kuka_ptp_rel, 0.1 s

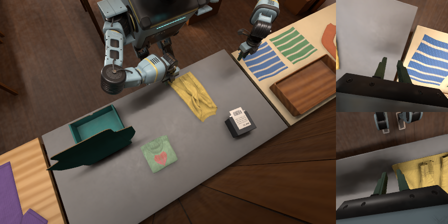R joints 128 29 -114 132 83 -69 102, 335 -99 41, -1 2 -100, -2 100 2, 26. L joints 134 69 -103 117 95 -88 49, 445 343 140, 0 0 -100, -1 100 0, 29. Torso joints 371. Base. Camera 783 -379 956, -28 18 -94, 49 87 2

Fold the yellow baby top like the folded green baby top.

R: PTP_REL {A1 -0.30, A2 -0.49, A3 -0.02, A4 -0.20, A5 -0.28, A6 0.04, A7 0.38}
R: GRIP(29.0)
